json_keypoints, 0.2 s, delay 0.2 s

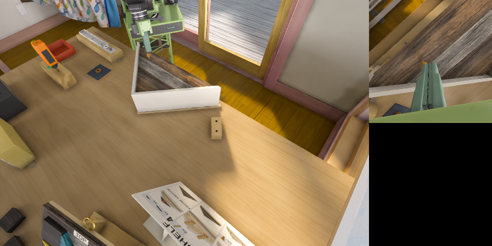R 610 -29 142, 32 3 -95, 92 22 31, 0. Base. Camera 1398 -25 703, -55 9 -83, 23 97 -5
{"arm": {"points": [572.1, -32.9, 256.2, 600.7, -31.5, 139.3, 619.2, -27.2, 145.6]}, "base": [0.0, 0.0, 0.000]}

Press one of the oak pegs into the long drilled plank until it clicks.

{"arm": {"points": [593.1, -42.4, 261.2, 595.8, -33.6, 141.2, 615.2, -28.8, 143.6]}, "base": [0.1, 0.0, 0.000]}
